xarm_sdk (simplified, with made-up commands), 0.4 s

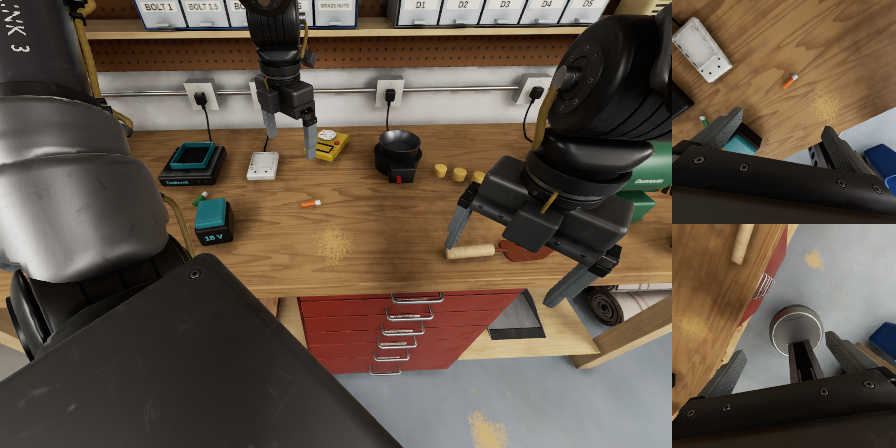R 385 40 226, 0 0 -100, 0 -100 0, 110. L 427 474 199, 0 0 -100, 0 -100 0, 110. Camera 109 54 506, 50 46 -73, 68 -74 0
right.set_servo_cartesian([384.7, 40.2, 226.5, 180.0, 0.0, 0.0])
right.set_gripper_position(850)
left.set_servo_cartesian([426.6, 474.0, 199.0, 180.0, 0.0, 0.0])
left.set_gripper_position(850)

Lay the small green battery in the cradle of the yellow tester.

right.set_servo_cartesian([384.7, 40.5, 186.9, 180.0, 0.0, 0.1])
left.set_servo_cartesian([426.7, 474.3, 159.6, 180.0, 0.0, 0.0])
